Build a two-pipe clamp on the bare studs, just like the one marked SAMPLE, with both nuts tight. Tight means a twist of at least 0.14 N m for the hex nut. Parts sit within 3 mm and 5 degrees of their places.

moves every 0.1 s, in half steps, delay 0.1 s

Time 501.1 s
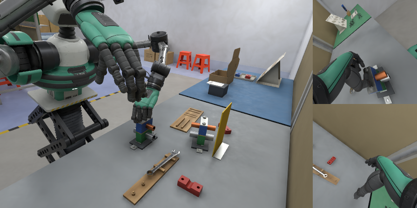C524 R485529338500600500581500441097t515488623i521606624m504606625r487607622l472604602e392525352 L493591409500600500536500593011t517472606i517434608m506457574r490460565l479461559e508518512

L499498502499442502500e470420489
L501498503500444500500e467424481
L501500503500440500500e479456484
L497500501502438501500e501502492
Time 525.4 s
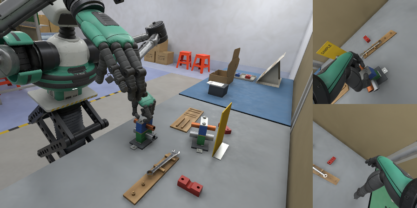C524 R485529338500600500581500441097t515488623i521606624m504606625r487607622l472604602e392525352 L493592410499600498414500551011t517472606i517434608m507457574r490460566l479461559e504513495

L493502501502390501500
L495500502503390499500e467514408
L495502502504390502500e464512420
L496502500504400502500
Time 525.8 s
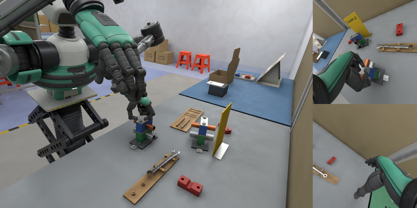C524 R485529338500600500581500441097t515488623i521606624m504606625r487607622l472604602e392525352 L492592410500600498404499471011t517472606i517434608m507457574r490460566l479461559e498515476

L496500498502416501500e478522453
L496500500502442501500
L497498501500474500500
L497500501500494500500
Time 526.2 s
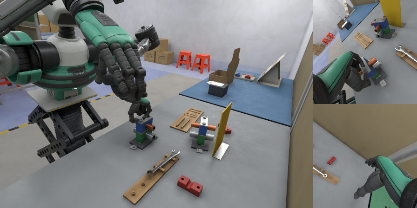C524 R485529338500600500581500441097t515488623i521606624m504606625r487607622l472604602e392525352 L492592410500600499433499426011t517472606i517434608m507457574r490460566l479461559e495519469

hold
L500500500
Lt500495500i501505500
hold
L500500500500502500500i500505500
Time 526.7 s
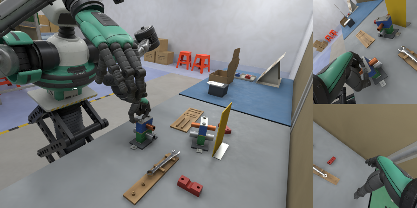C524 R485529338500600500581500441097t515488623i521606624m504606625r487607622l472604602e392525352 L491592410500600499433499425007t517469606i518437608m507457574r490460566l479461559e495519469

L500500500500504500500t500498500i500505500
L500500500500510500500i500505500
L500500500500516500500t500498500i500501500
L500500500500530500500t501500499i501503498
